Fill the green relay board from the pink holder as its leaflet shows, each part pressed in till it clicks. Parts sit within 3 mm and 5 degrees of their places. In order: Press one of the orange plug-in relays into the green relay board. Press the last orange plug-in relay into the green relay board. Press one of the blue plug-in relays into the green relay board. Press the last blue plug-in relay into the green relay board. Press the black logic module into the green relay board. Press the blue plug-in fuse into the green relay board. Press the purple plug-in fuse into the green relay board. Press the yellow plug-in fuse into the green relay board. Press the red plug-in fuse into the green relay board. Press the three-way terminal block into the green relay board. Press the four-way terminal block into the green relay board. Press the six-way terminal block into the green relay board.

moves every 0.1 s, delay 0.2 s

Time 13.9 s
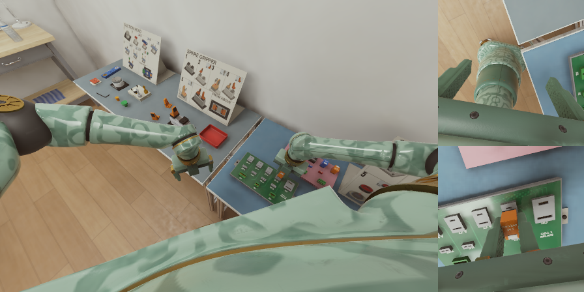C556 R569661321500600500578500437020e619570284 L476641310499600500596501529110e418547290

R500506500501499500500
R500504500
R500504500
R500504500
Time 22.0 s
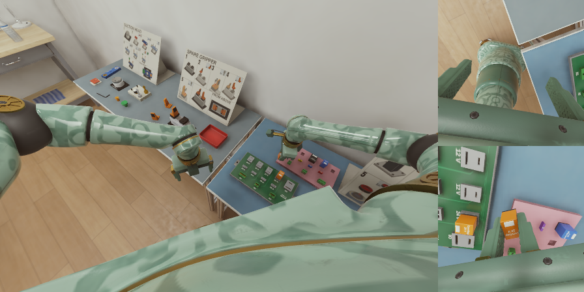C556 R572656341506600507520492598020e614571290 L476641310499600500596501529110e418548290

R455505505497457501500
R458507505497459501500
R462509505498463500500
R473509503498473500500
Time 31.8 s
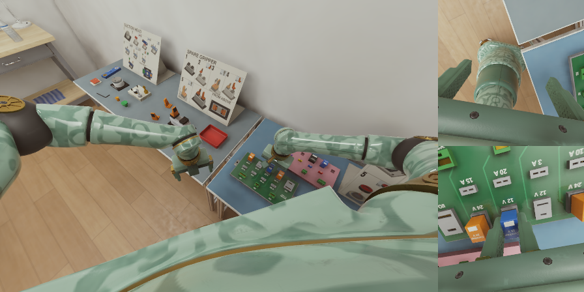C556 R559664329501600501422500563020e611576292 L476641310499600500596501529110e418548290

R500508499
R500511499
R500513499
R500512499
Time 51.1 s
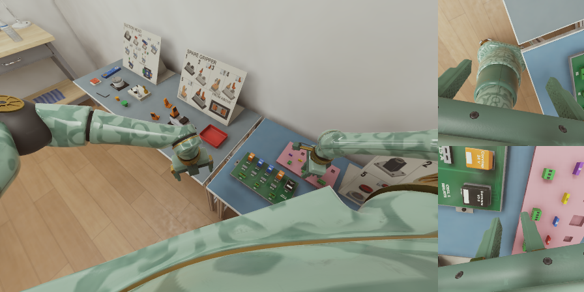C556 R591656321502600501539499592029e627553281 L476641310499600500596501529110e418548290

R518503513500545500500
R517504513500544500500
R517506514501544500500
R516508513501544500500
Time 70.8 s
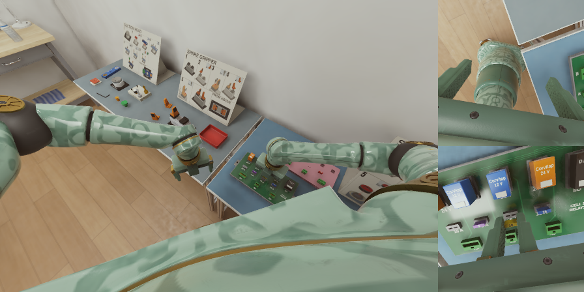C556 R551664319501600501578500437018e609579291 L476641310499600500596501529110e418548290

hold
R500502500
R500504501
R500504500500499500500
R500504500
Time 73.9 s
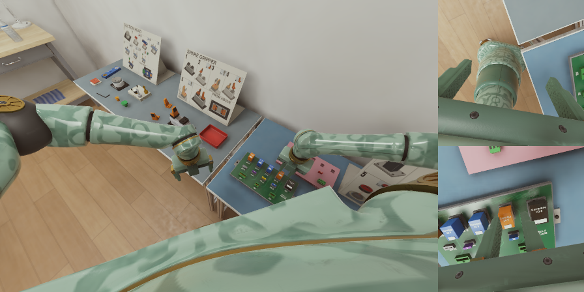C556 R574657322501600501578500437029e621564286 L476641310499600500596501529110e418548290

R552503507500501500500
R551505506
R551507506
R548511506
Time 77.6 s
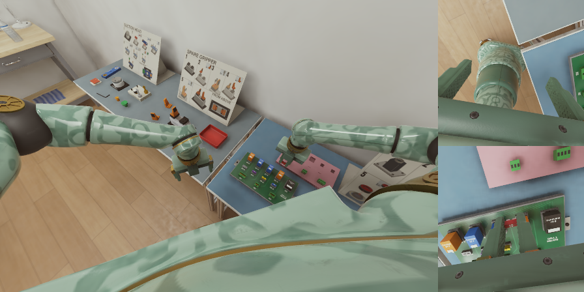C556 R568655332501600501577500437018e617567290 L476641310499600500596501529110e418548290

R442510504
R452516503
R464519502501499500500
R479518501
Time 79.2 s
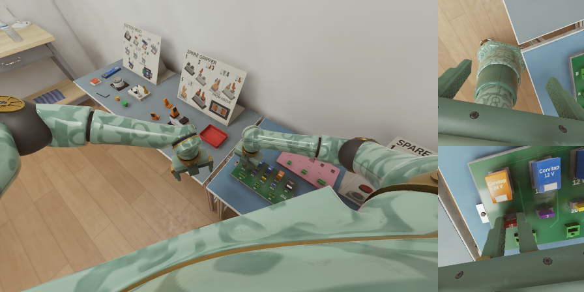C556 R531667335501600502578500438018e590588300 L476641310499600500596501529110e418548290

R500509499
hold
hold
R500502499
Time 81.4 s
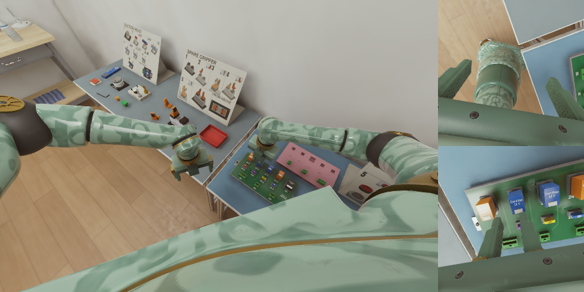C556 R547657336500600501578501437025e601580298 L476641310499600500596501529110e418548290

R551506506499501500500
R551508506
R548511506500501500500
R543515505
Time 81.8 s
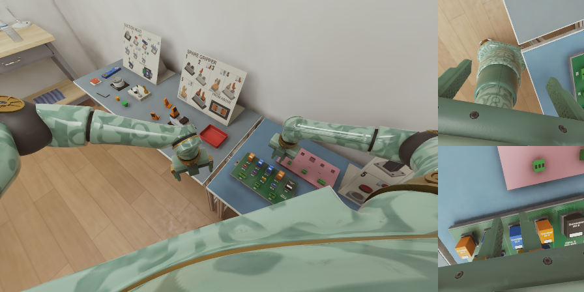C556 R566658339501600501577500436025e612572293 L476641310499600500596501529110e418548290

R532515503
R518513501
R507509501
R502504500
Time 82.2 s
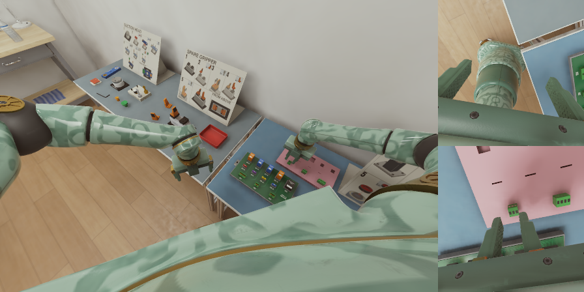C556 R586665341501600500577500436025e616570289 L476641310499600500596501529110e418548290

hold
hold
R500505499
R500511499501501500500
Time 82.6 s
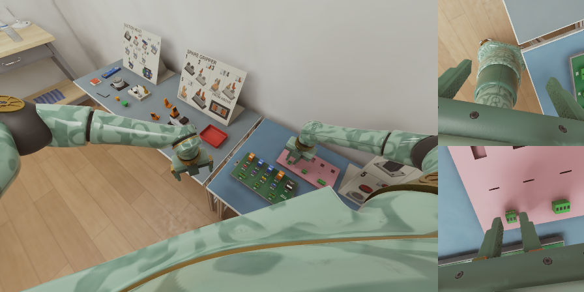C556 R587667341501600501577500436025e616571289 L476641310499600500596501529110e418548290

R499511499
R500508500500500500500
R500505500
R499503500500500500475
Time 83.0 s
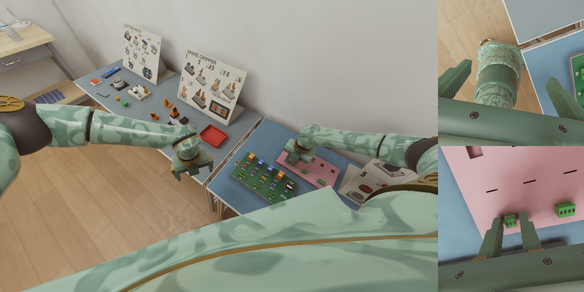C556 R587671341501600501576500435025e615573289 L476641310499600500596501529110e418548290

hold
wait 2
R500499500
R500493500
R499486499500498500500
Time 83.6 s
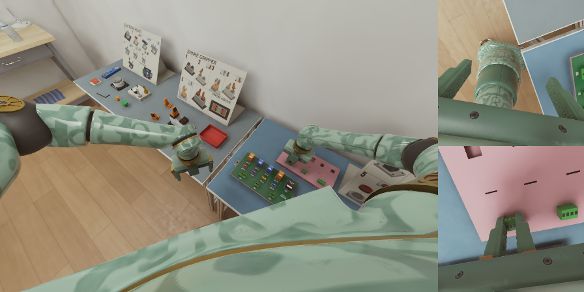C556 R587672341501600501576500435014e614574289 L476641310499600500596501529110e418548290

R496476497500487500500
R493468494500474500500
R487470491500464500500
R482477488500458500500
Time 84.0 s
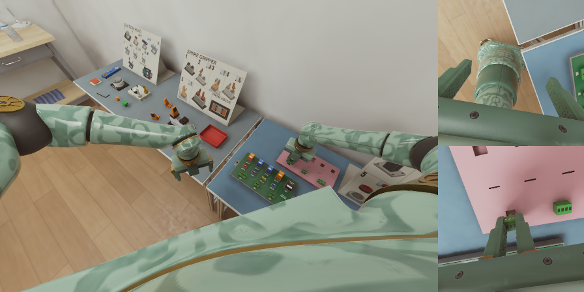C556 R586666340501600501581500442014e616570289 L476641310499600500596501529110e418548290

R479484485500455500500
R476490484500454500500
R475495483500454500500
R474499483500454500500
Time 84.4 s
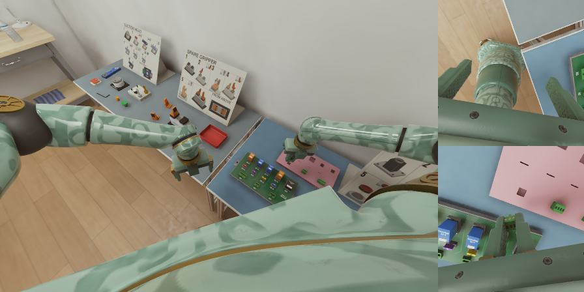C556 R578655336501600502600499498014e620564288 L476641310499600500596501529110e418548290

R474500483500455500500
R474499482500455500500
R474499482500455500500
R474500482500455500500e491508508
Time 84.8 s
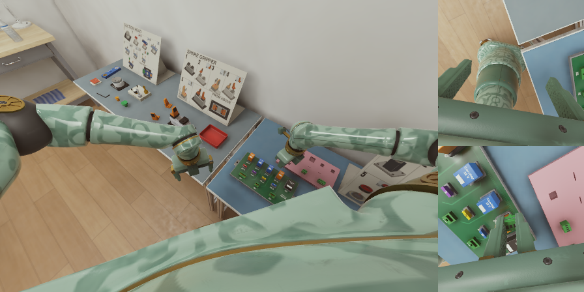C556 R567654328500600502578499563014e618566289 L476641310499600500596501529110e418548290

R474500483500455499500
R474500483500455499500
R475503483500455500500
R476508483500455500500
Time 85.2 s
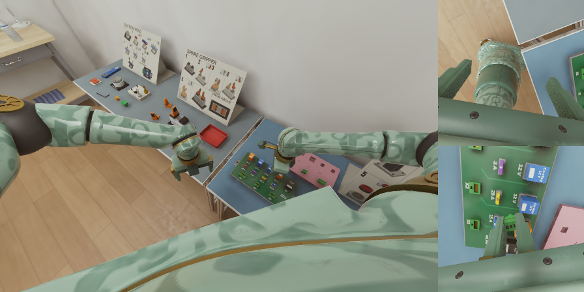C556 R556654321500600502520498598014e615569291 L476641310499600500596501529110e418547290

R478513485500455499500
R482518488500456499500
R488518493500464500500
R494515496500475500500
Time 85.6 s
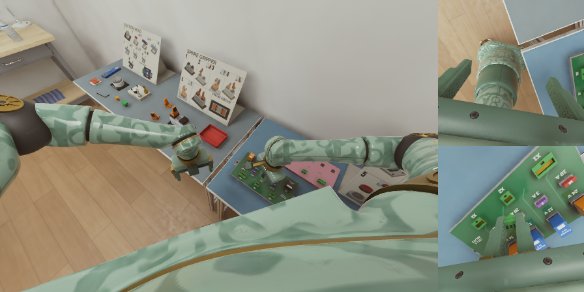C556 R545658314500600501453499588014e609576294 L476641310499600500596501529110e418547290

R498508498500487500500
hold
hold
R500502501500500500500
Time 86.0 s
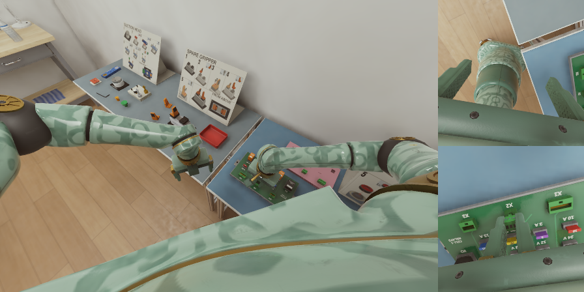C556 R542664312501600501422500563014e605580295 L476641310499600500596501529110e418547290

R500504501
R500504500
R500504500500500501500
R500506500
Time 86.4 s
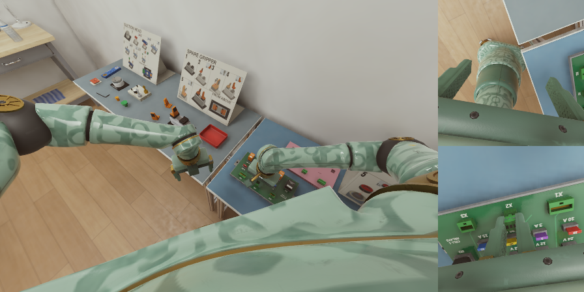C556 R542665312501600501422500563014e605580295 L476641310499600500596501529110e418547290

R500508499
R500508499
R500509499
R500510499
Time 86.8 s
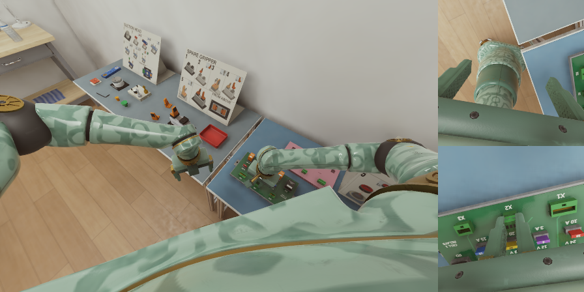C556 R542667312500600501422499563014e604581294 L476641310499600500596501529110e418547290

R500509499
R500504499
R500499499
R500498499
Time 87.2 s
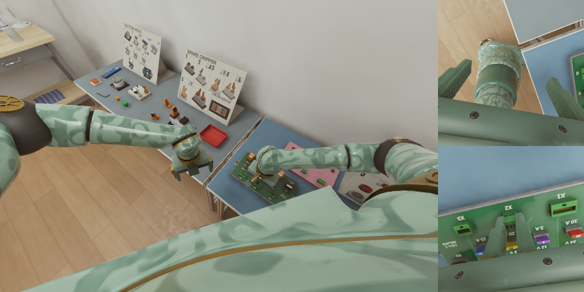C556 R542668313500600501422499563014e604581295 L476641311499600500596501529110e418548290

hold
hold
hold
R500498499500500500511
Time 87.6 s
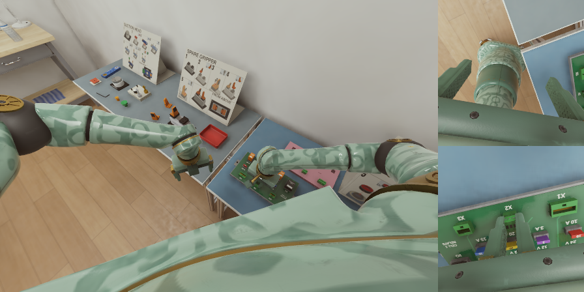C556 R542667312500600501422499563014e604581294 L476641310499600500596501529110e418547290

hold
hold
hold
R500499500
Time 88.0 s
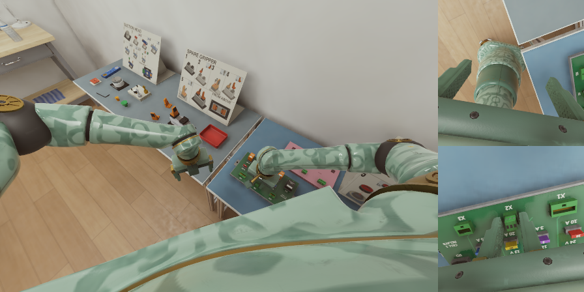C556 R542667312500600501422499562025e604581294 L476641310499600500596501529110e418547290

R500494500
R502487501500503500500
R509478502500514500500
R518473505500527499505
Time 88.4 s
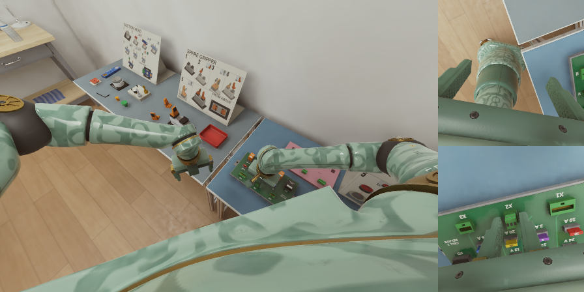C556 R542665312500600501422499563025e605581294 L476641310499600500596501529110e418547290

R524478507500537499500
R528486508500543499500
R530492508500546500500
R531497508500546500500
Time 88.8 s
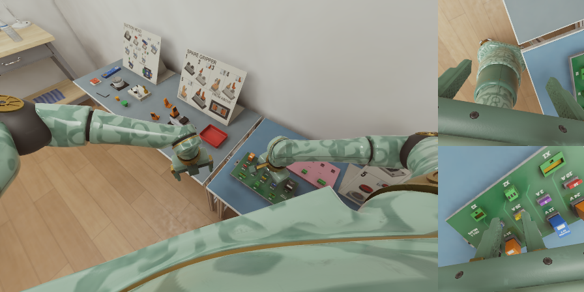C556 R550656315501600502456499590030e611573293 L476641310499600500596501529110e418547290

R532500508500545500500
R532501508500545500500
R531502508500545500500
R531503508500546499500
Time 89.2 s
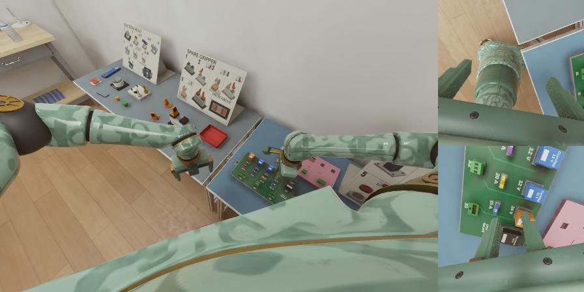C556 R564654318501600501524498597030e619566288 L476641310499600500596501529110e418547290

R531503509500546499500
R531504509500545500500
R531505509500545500500
R530506508501545500500
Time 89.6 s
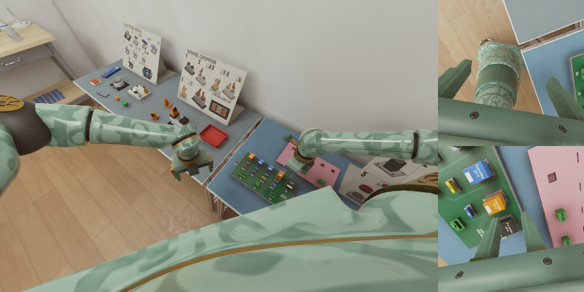C556 R578656322502600501581498559030e623560285 L476641310499600500596501529110e418547290

R530508508501545500500
R529510508500545500500
R528513508501545500500
R525515507501543500500
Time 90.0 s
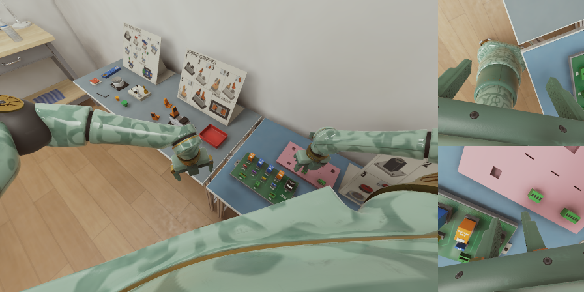C556 R591659326501600500600499494030e625557283 L476641310499600500596501529110e418547290

R518515504501535500500
R509512502501524500500
R503507500500512500500
hold
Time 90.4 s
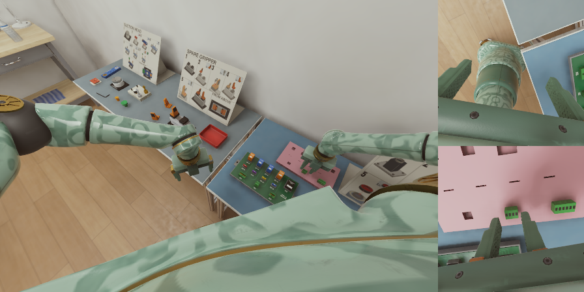C556 R600665328501600501583500444030e624559283 L476641310499600500596501529110e418547290

hold
hold
R500505500
R500510501
R500511500
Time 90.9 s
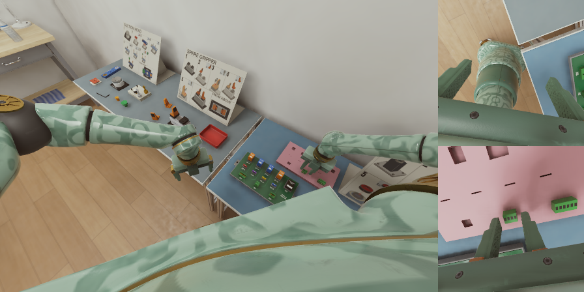C556 R601666328501600501576500435030e624560283 L476641310499600500596501529110e418547290

R500508500
R499505500
R500502500
hold
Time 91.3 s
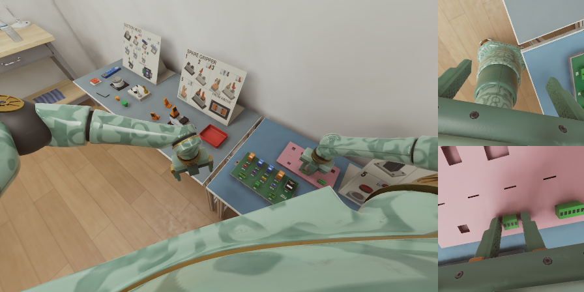C556 R601670329501600501576500435030e622564283 L476641310499600500596501529110e418547290

hold
R500500500500500499470
hold
hold
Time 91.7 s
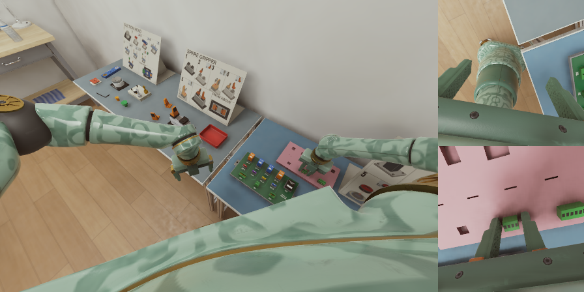C556 R601671329501600501576500435030e622564283 L476641310499600500596501529110e418547290

hold
R500498499
R500494499
R500488499
R497479498
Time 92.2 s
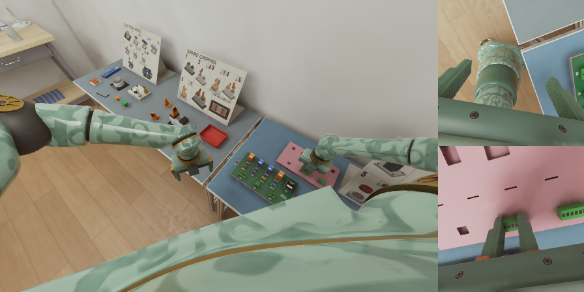C556 R601671329502600501576499435019e622564283 L476641310499600500596501529110e418547290

R493472495
R482472488500499501500
R470478481
R463488476
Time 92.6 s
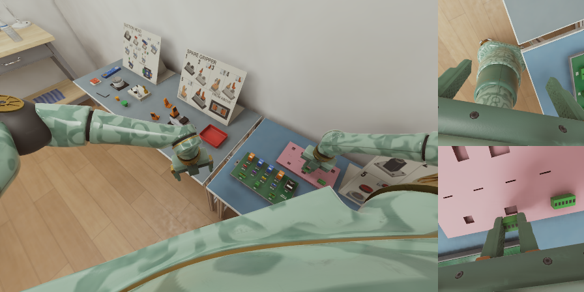C556 R600663328502600501576499435019e625558282 L476641310499600500596501529110e418547290

R459496473
R458501472499499500500
R459503473
R458505473500499501500e490521505
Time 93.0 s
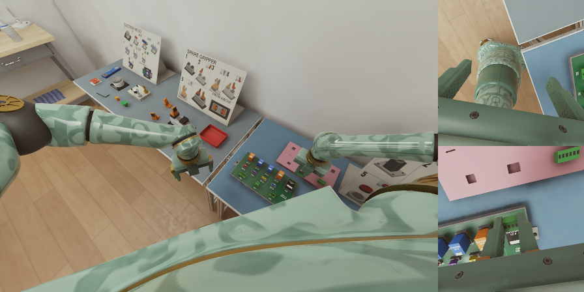C556 R584657318501600501577500436019e626556282 L476641310499600500596501529110e418547290

R459506474
R463508477
R469510480500499500500
R479510486
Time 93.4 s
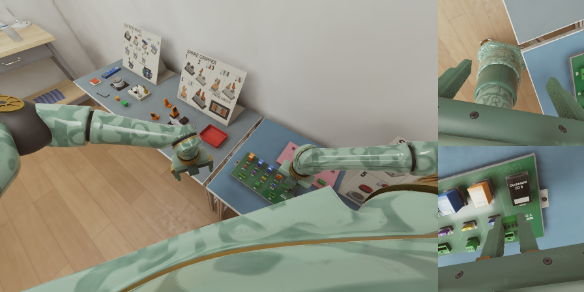C556 R566659307501600501578500437019e622565283 L476641310499600500596501529110e418548290

R489509493
R496505497
hold
hold
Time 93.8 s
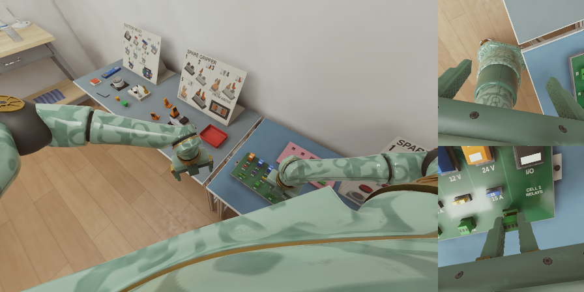C556 R557664301501600501578500438019e617574283 L476641310499600500596501529110e418548290

hold
R501502500
R501504500
R500505500
R500505500
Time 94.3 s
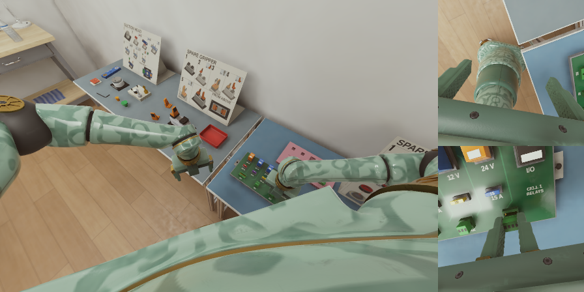C556 R557665301501600501578500438019e617574283 L476641310499600500596501529110e418548290

R501506500
R500507500
R500508500
R500509500
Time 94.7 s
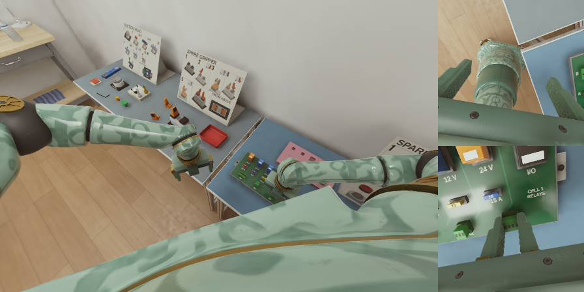C556 R557667301501600501578500438019e616576283 L476641310499600500596501529110e418548290

R500509500500500500500
R500508500
R500503499
R500499499
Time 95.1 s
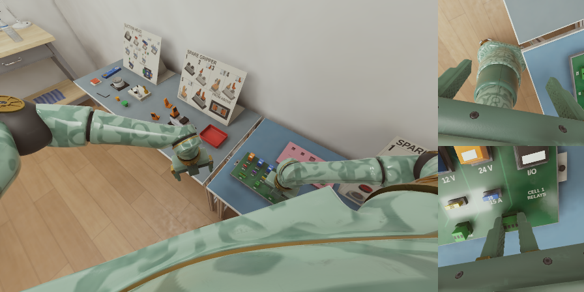C556 R557668302501600501578500438019e616576284 L476641311499600500596501529110e418548290

R500497499
hold
hold
hold
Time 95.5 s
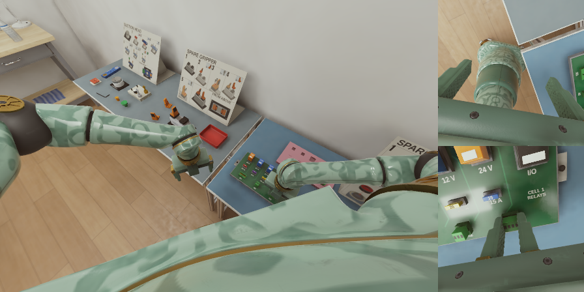C556 R557668301501600501578500438019e616576283 L476641310499600500596501529110e418548289

R500497499500500500511
hold
R500498500
hold
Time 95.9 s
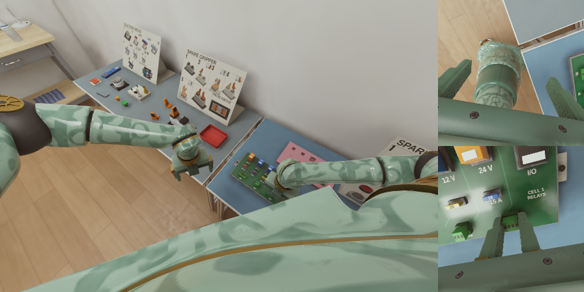C556 R557668301501600501578500438022e616576283 L476641310499600500596501529110e418548290

R500499500
R500494500
R502489500
R512486503
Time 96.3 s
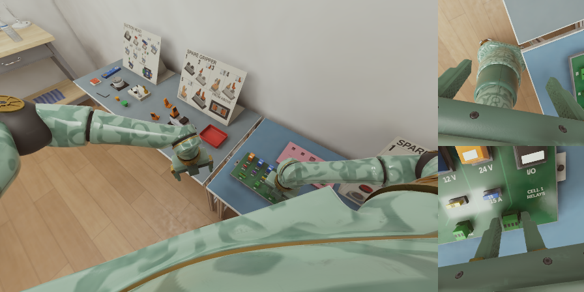C556 R557667301501600501578500438030e616576283 L476641310499600500596501529110e418548290

R524486506500500500510
R537490509
R545496511500501500500
R548499512
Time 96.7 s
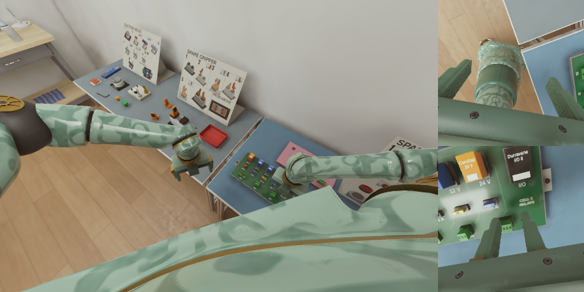C556 R564661303501600502578500438040e620569283 L476641310499600500596501529110e418548290

R549500512500501500500
R549502512
R549503513500501500500
R549504513
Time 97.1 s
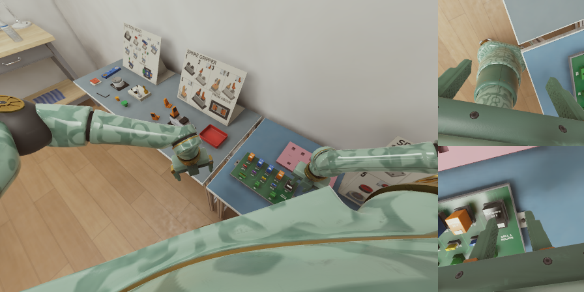C556 R585660308501600502578500437040e627555280 L476641310499600500596501529110e418548290

R548506512
R544508511500501500500
R538508509
R525509506
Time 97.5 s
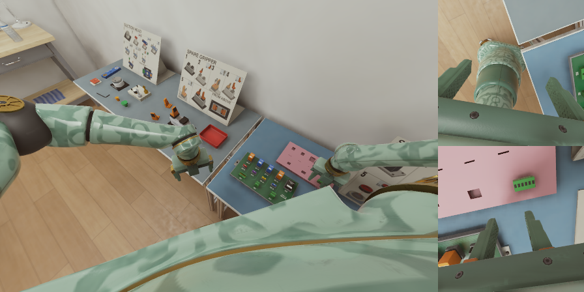C556 R606663313501600501577500436040e628549278 L476641310499600500596501529110e418548290

R513508503
R506504501500500499500
hold
hold
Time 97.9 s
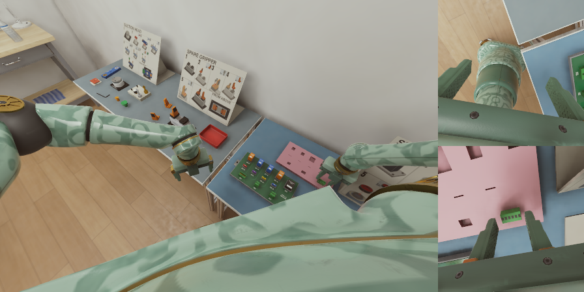C556 R616666316501600501577500436040e628550278 L476641310499600500596501529110e418548290

hold
R499505500
R499511500
R499511500
